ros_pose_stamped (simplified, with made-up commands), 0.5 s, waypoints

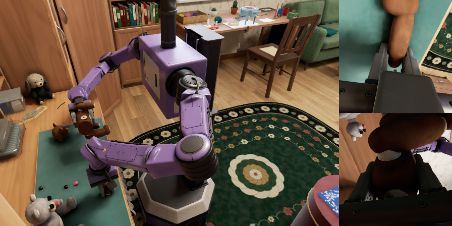R 440 39 173, -2 100 1, -100 -2 -2, 56. L 418 285 25, 0 0 -100, -100 -5 0, 26. Base. Camera 399 822 757, -31 -73 -61, -92 40 0
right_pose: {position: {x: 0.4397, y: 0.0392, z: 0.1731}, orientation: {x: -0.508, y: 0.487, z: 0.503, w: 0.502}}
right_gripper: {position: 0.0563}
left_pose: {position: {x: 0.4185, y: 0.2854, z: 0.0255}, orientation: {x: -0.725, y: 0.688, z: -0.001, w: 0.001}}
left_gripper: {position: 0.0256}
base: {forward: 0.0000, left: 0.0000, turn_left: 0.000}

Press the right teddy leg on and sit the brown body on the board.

right_pose: {position: {x: 0.4401, y: 0.0393, z: 0.1731}, orientation: {x: -0.508, y: 0.487, z: 0.503, w: 0.502}}
right_gripper: {position: 0.0473}
left_pose: {position: {x: 0.4195, y: 0.2662, z: 0.0762}, orientation: {x: -0.670, y: 0.742, z: -0.001, w: 0.000}}
left_gripper: {position: 0.0138}
